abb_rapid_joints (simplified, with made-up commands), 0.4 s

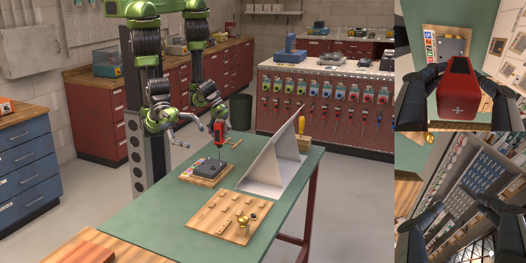R joints 45 -1 143 0 -100 -69, 450 -473 1264, 91 -6 -42, 35 66 67, 60, tips 0 -39 145, 12 38 146, -12 38 146. L joints -53 -8 128 -30 -92 -136, 332 -22 1078, 0 -1 -100, 100 -1 0, 35, tips 0 25 144, 12 -28 146, -12 -28 145. Torso joints 796. Base. Camera 1054 -1485 1760, -46 80 -38, 87 49 -3
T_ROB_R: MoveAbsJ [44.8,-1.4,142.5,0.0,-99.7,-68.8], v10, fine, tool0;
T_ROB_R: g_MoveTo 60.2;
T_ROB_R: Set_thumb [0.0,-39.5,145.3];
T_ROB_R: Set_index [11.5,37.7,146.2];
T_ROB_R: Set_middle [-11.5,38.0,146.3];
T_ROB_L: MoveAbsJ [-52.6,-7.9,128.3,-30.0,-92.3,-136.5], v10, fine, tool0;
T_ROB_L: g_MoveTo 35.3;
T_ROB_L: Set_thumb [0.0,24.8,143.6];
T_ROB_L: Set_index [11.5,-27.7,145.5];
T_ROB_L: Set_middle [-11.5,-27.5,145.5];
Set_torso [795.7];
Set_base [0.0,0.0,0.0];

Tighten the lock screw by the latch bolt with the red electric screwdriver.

T_ROB_R: MoveAbsJ [44.7,-1.2,142.5,-0.1,-99.9,-68.7], v10, fine, tool0;
T_ROB_R: g_MoveTo 60.5;
T_ROB_R: Set_thumb [0.0,-40.0,145.3];
T_ROB_R: Set_index [11.5,37.9,146.1];
T_ROB_R: Set_middle [-11.5,38.8,146.8];
T_ROB_L: MoveAbsJ [-52.7,-8.3,127.4,-30.2,-91.6,-136.2], v10, fine, tool0;
T_ROB_L: g_MoveTo 20.6;
T_ROB_L: Set_thumb [0.0,-2.4,132.7];
T_ROB_L: Set_index [11.5,-4.9,139.4];
T_ROB_L: Set_middle [-11.5,-4.8,139.2];
Set_torso [794.7];
Set_base [0.0,-0.1,0.0];
